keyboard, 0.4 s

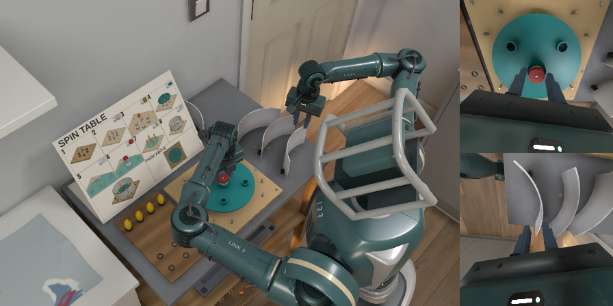R 249 1130 985, 0 100 0, -91 0 42, 24. L 5 1198 818, 0 100 0, 84 0 54, 40. Base. Camera 1282, 2 80 60, 100 -2 0

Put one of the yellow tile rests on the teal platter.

L> a33 r20 s8 q9 x9
